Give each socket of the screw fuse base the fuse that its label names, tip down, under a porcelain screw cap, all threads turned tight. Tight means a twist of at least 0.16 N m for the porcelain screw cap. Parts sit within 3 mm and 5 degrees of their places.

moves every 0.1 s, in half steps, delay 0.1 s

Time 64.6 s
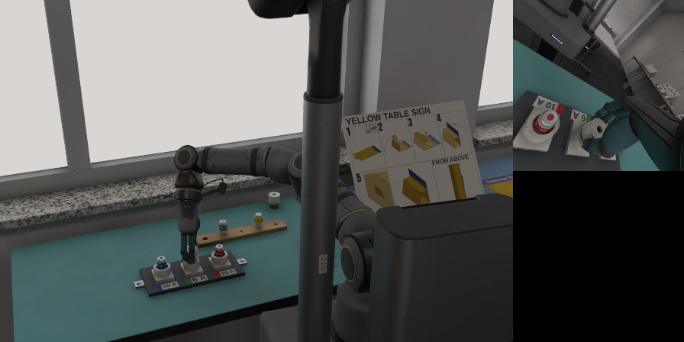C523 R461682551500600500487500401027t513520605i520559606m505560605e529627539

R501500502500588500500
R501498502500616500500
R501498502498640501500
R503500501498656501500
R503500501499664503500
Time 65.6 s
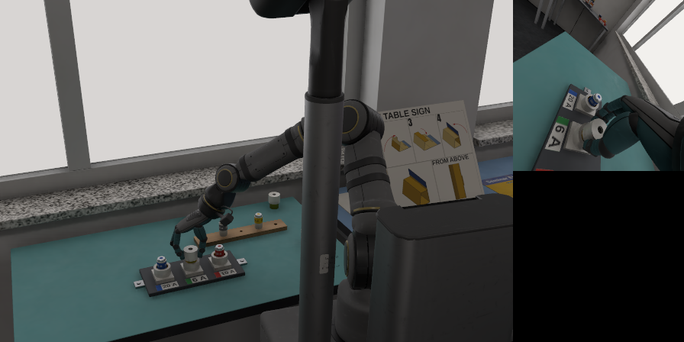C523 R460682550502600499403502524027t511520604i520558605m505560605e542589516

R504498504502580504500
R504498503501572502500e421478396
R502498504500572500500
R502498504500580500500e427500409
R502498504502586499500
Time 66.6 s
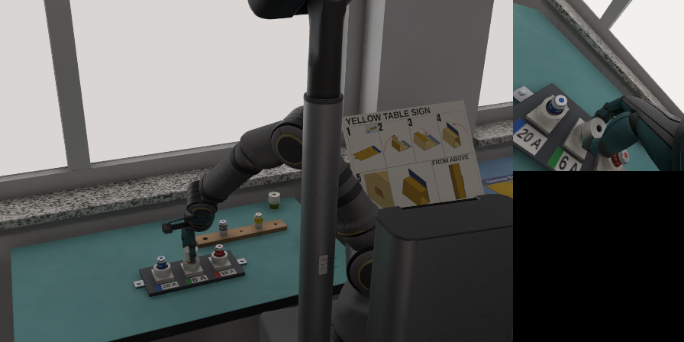C523 R461682551499600498493502600027t514519605i520559606m506559605e514590485

R503498501501666497500
R502500499501668497500
R504500498498668496500
R504500498498666496500
R503500496496652497500
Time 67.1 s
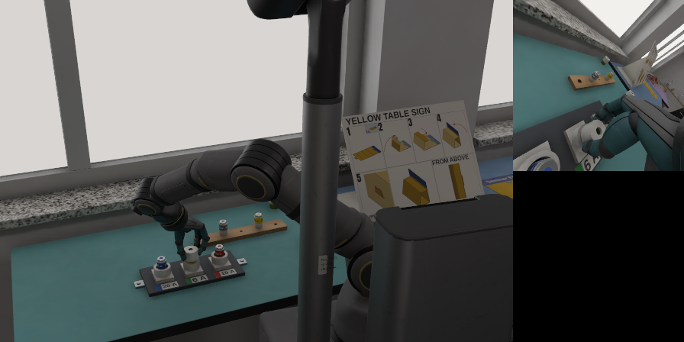C523 R461682551498600501580501560027t511518605i520557605m505558605e500604489

R501500497496634497500
R501500497496604497500t504517496i500497499
R501500497496576497500t504514497m500495499
Rt501505499i500498499m500497499
R504498498497514499500t500499500i500499500m500499500
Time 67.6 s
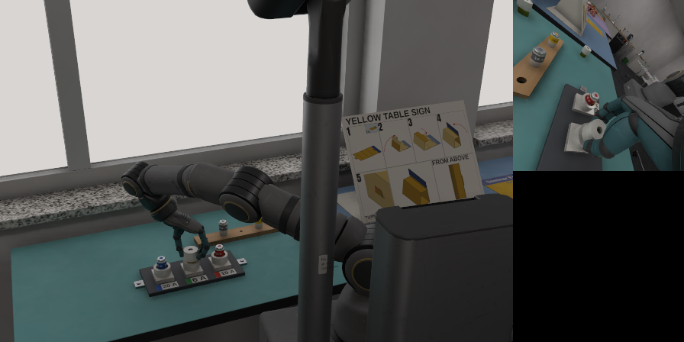C523 R460682551499600501598501480027t511519605i520558605m505560605e495623505

R504498498499482498500t499498500i499500500m500500499
R502498499499450498500t500498500i499501500m500501500
R502500499500414500500t500498500i499502500m500502500
R502498499500380500500t500496500i500505500m500505500
R502498499500358500500t501494500i500507500m500506500
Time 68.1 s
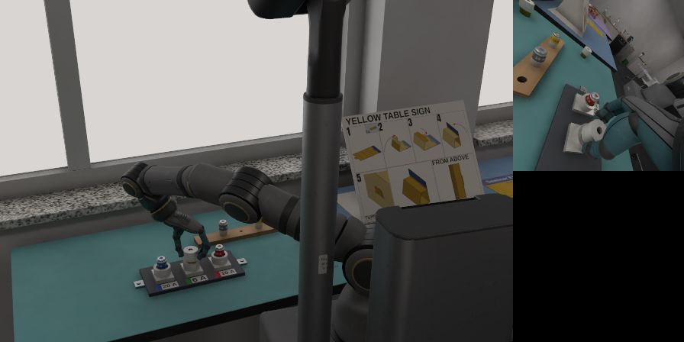C523 R461682551500600500600500491032t511516605i519560605m506561605e495621503

R502496499501346497500t502496500i501505500m500504500
R502498499501340497500t502499500
R501498497501338497500
R500500496500336500500
R502500495500336500500
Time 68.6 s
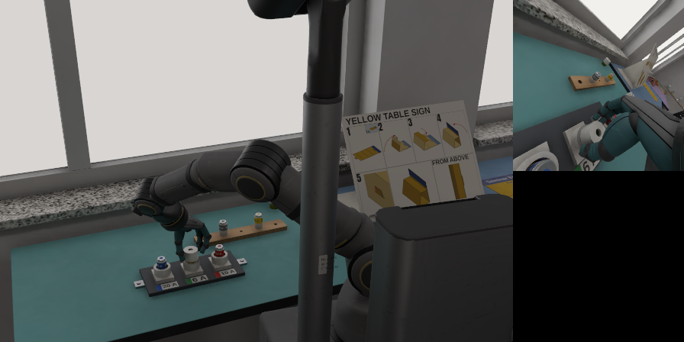C523 R461682552500600500563500577042t512512605i520566606m506566605e502600487

R501502493500336500500
R501502493500340500500
R501500493500360500500
R500498496501388502500
R502496499502412504500
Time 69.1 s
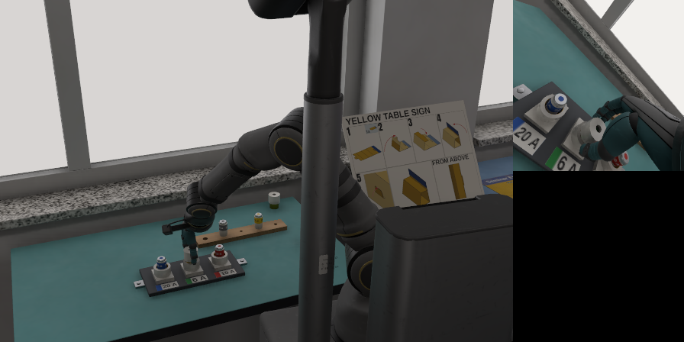C523 R461683551501600499464502593041t513512605i520566606m505566605e519587488

R501496502501424502500e563490571
R502496504501430502500
R500496504501430502500
R500494504501430502500e582518600
R500492504500430504500
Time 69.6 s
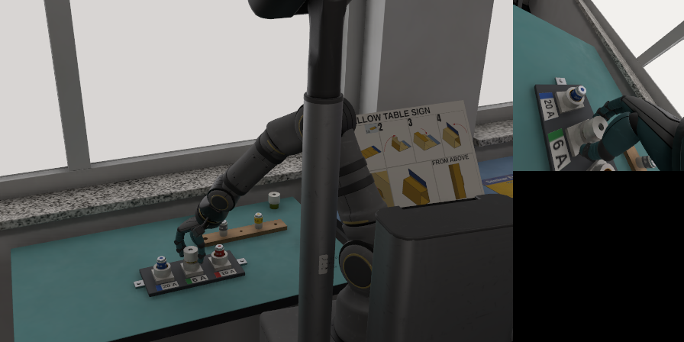C523 R461683550502600500421502562041t513512605i520566606m506566605e531585502

R497490504500428504500e583540597
R497492504497414504500e584562610
R497492504497388504500e584594623
R498490505497366504500
R501490506498350505500
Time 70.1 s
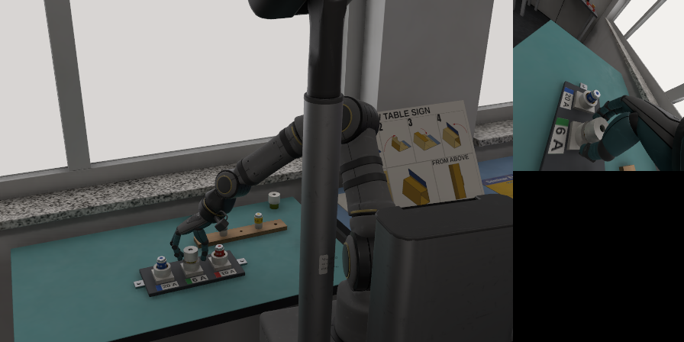C523 R461683550503600500401503513041t513512605i520566606m505566605e546593522

R502490508498344505500
R504496507497340504500
R504500504496348502500t500506500i500494500m500495500
R506502504496360500500
R505502502497386499500t500506500i500494500m500495500
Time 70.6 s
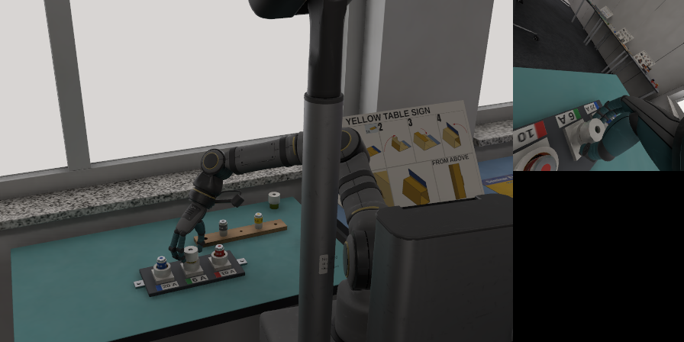C523 R460682551500600502436501423039t513513605i520565606m506565605e544617539

R504502500497414499500t500505500i500494500m500495500
R504500500499444498500t500505500i500499500m500495500
R504500500t500501499i500498499m500499499
R504500500499486498500t500507498i499496499m500498499
Rt501512497i499493498m500495498
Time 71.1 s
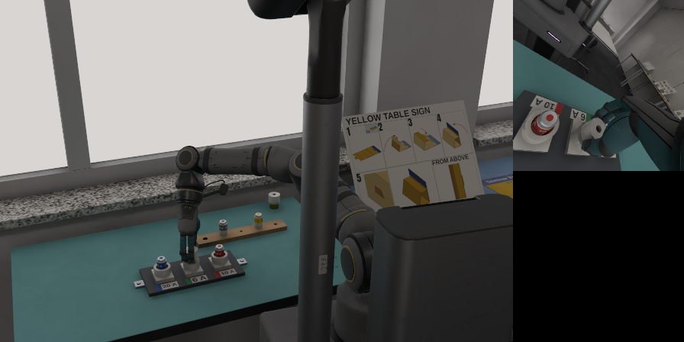C523 R460682551499600500488500401029t513518605i520560605m505560605e528627538

Rt501514497i499492499m500493498
hold
hold
R503498501500520500500t502524492i499488496m500489496
R503498501500542500500t504536483i498481493m499482492
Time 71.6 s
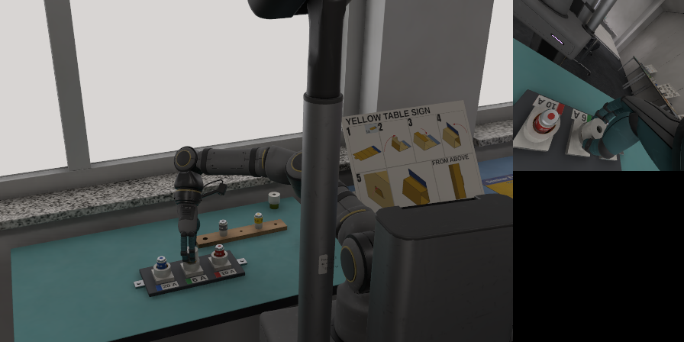C523 R461682551500600500489500401027t513520604i520559606m505560605e528627538

R503498501500574500500t505540480i497479492m499480491
R501498502500600500500t506540480i496479492m499479491
R500498500500624500500
R500498500500640500500i497478492
R501498502501650502500t505540479
